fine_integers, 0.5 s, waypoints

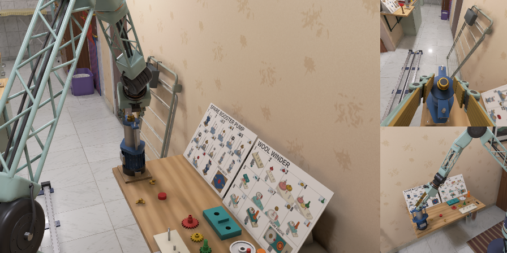R 953 181 294, 60 41 -69, 57 -82 0, 55. Base. Camera -425 -557 913, 87 29 -40, 32 -95 0
95331,18104,29379,-25719,-7995,-10981,5481,0,0,0

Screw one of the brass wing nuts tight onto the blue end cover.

86508,12299,29981,-26298,-7713,-10378,5483,1,-2,1
